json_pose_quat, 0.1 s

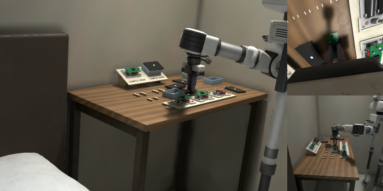R 646 -4 26, -1 -1 -100, -100 8 1, 13. Base. Camera -472 1489 480, 67 -70 -27, -70 -71 9
{"arm": {"position": [0.646, -0.004, 0.026], "rotation": [0.006, 0.676, -0.736, -0.002], "gripper": 0.013}, "base": [0.000, 0.000, 0.000]}

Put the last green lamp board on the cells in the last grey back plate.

{"arm": {"position": [0.634, -0.012, 0.048], "rotation": [0.001, 0.683, -0.731, -0.002], "gripper": 0.010}}
